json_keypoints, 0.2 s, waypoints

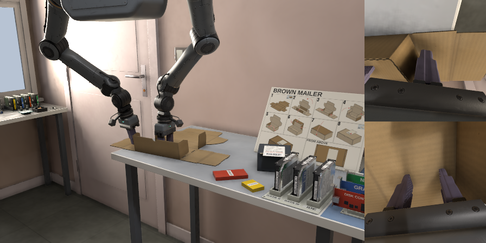R 318 43 815, 0 0 -100, -100 5 0, 50. L 304 205 836, 18 -13 -97, 34 94 -6, 0. Base. Camera -906 -747 1307, 84 48 -25, 49 -87 -3
{"right": {"points": [318.4, 42.6, 934.8, 353.5, 41.1, 814.8, 283.4, 44.2, 814.8]}, "left": {"points": [281.6, 220.5, 952.6, 307.1, 214.4, 835.1, 300.3, 195.6, 836.3]}, "base": [0.0, 0.0, 0.000]}

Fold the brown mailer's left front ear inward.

{"right": {"points": [316.1, 41.4, 926.8, 351.3, 40.0, 806.9, 281.2, 42.8, 806.8]}, "left": {"points": [296.1, 196.8, 952.7, 312.2, 183.5, 834.1, 307.3, 164.4, 837.3]}, "base": [0.1, 0.0, 0.000]}
